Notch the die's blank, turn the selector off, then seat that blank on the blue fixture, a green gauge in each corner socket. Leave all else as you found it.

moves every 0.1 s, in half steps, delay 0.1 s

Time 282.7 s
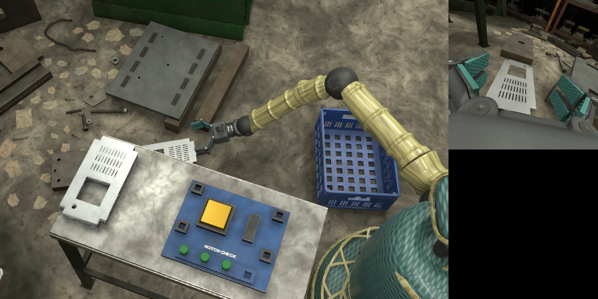C562 R474953501404523485484499599112e607848499

R494558499
R492574496498500501500
R492564499498500501500
R494554499
R494540499
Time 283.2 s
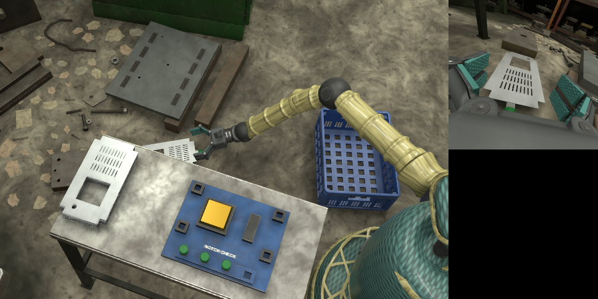C562 R472967500404522484483500599112e602860495

R494530499
R494524499
R494518499
R496516498
R497508500
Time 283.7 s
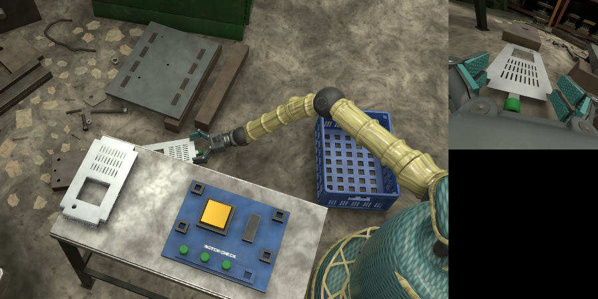C562 R471975500404522484483500599112e599868492

hold
hold
hold
hold
hold
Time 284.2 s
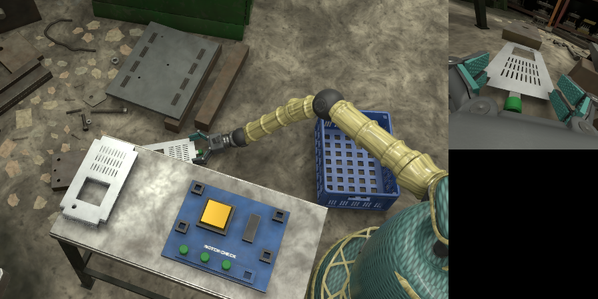C562 R470977500404522484484500599112e599870491

hold
hold
hold
hold
R500500500500500500460
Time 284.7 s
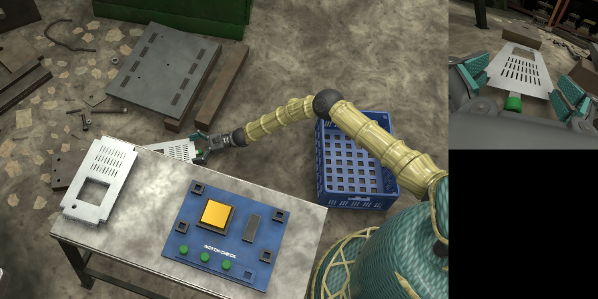C562 R470977500404522484484500599112e599870491

R500500500500500500460
R500500500500500500460
R500500500500500500490
R500500500500500500490
R500500500500500500490
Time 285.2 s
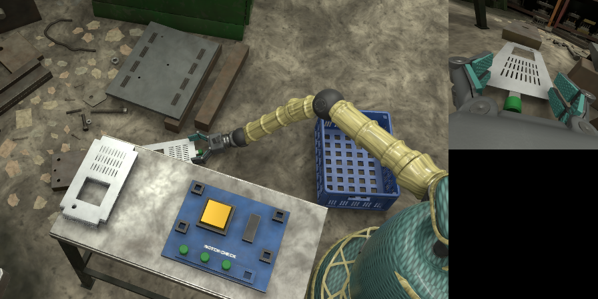C562 R470977500404522484484500599103e599870491

hold
hold
hold
hold
hold
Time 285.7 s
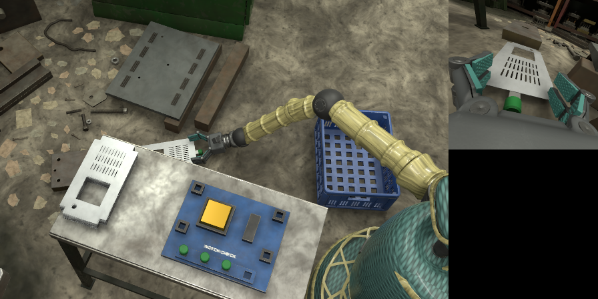C562 R470977500404522484484500599103e599870491

hold
hold
hold
hold
R497490500499500496500
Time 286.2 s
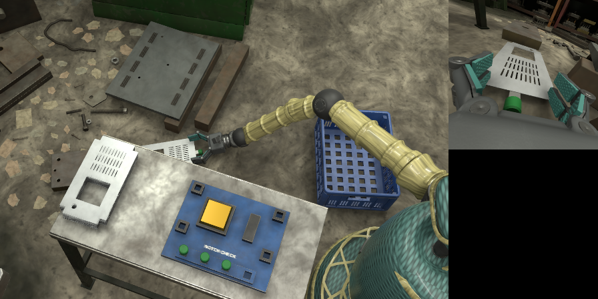C562 R470977500404522484484500599103e599870491

R497478500500500490500
R494470499503500488500
R494470499503500488500e488448501
R494472499501500489500
R494470499503500488500
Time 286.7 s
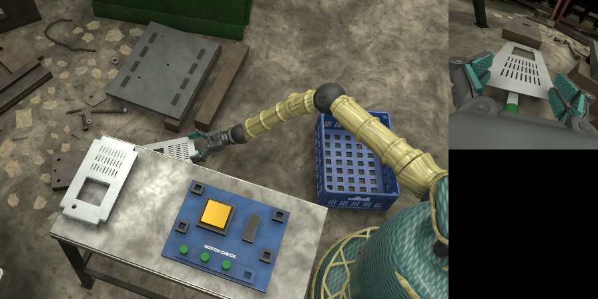C562 R470972500406530485484500599103e598861492

R492466499503500485500
R488460497502500483500
R486460498502498480500
R485462497502498480500
R485460497504500482500
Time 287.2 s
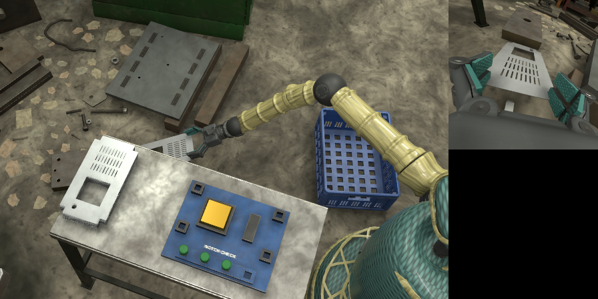C562 R467963500412544485484500599103e595846491

R489462499504500482500
R494466499503500488500
R500470500501500494500
R506476501
R506474501500500500500
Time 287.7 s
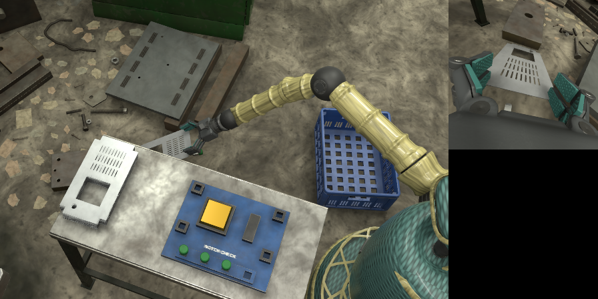C562 R465954499418556486483500599103e590832487

R508476501
R508478501
R504484502
hold
hold
